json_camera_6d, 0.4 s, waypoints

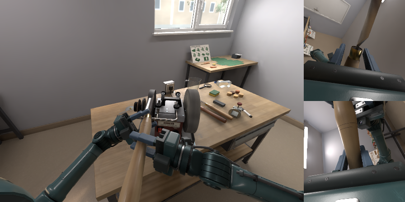R -48 115 362, -91 -20 37, -1 89 45, 31. L -6 63 466, 89 -44 -14, -46 -84 -29, 48. Base. Head 16 32. Camera 638, 0 -84 -54
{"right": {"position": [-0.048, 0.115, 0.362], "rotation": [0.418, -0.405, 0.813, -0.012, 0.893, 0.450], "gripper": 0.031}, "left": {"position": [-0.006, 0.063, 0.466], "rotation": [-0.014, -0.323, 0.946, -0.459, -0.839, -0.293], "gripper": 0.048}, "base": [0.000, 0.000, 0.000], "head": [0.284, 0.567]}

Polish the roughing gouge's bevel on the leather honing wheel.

{"right": {"position": [-0.048, 0.114, 0.361], "rotation": [0.418, -0.421, 0.805, -0.011, 0.884, 0.467], "gripper": 0.000}, "left": {"position": [-0.007, 0.062, 0.465], "rotation": [0.003, -0.316, 0.949, -0.575, -0.776, -0.257], "gripper": 0.048}, "base": [0.000, 0.000, 0.000], "head": [0.284, 0.567]}
